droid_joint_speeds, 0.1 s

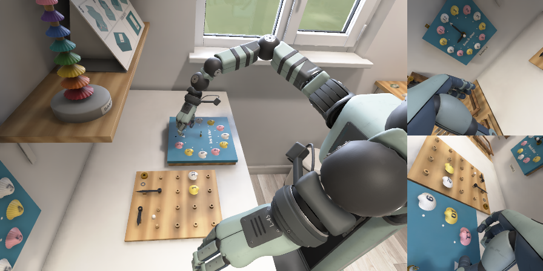R joints 127 66 39 91 36 -26 -102, 516 -358 83, 1 -1 -100, 69 73 0, 29, tips 14 10 91, 13 68 92, 5 37 62, -8 34 56. L joints 151 32 56 96 67 -18 -28, 528 193 334, 0 0 -100, -100 0 0, 81, tips 13 10 103, 18 -89 104, 3 -89 105, -11 -90 102. Torso joints 672. Base. Camera 615 303 672, -19 -72 -67, -98 19 7

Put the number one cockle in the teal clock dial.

[-0.15, -0.34, 0.16, 0.41, -0.20, 0.39, 0.51, 0.64, 0.000, 0.000, 0.000, 0.000, 0.000, 0.000, 0.000, 0.000, 0.000, 0.000, 0.000, 0.000, -0.01, 0.00, 0.00, -0.01, 0.00, 0.00, 0.00, 0.00, 0.000, 0.000, 0.000, 0.000, 0.000, 0.000, 0.000, 0.000, 0.000, 0.000, 0.000, 0.000, 0.000, 0.000, 0.000, 0.00]
